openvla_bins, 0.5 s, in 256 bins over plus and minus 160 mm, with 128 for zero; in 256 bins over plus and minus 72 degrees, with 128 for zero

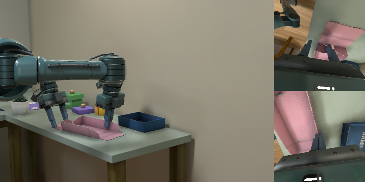R -110 126 1754, -11 96 27, 65 -13 75, 1. L -298 125 1773, 33 94 -12, 66 -14 74, 51. Base. Camera 458, -1 -98 -18

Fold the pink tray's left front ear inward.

128 128 128 128 128 128 0 145 131 114 128 128 128 20 128 128 128
